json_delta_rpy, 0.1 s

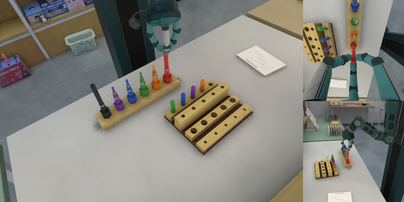R 327 -100 171, 0 0 -100, -85 52 0, 13, tips 0 -14 152, 13 7 152, -13 7 152. Camera 746 -411 546, -56 31 -77, 59 80 -11

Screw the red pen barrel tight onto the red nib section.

{"arm": {"rotation": {"roll": 0.0, "pitch": 0.0, "yaw": -8.9}, "grip": 0.00, "thumb": {"thumb_x": 0.0, "thumb_y": 3.0, "thumb_z": -1.5}, "index": {"index_x": -3.7, "index_y": -2.4, "index_z": -2.4}, "middle": {"middle_x": 3.7, "middle_y": -2.4, "middle_z": -2.4}}}
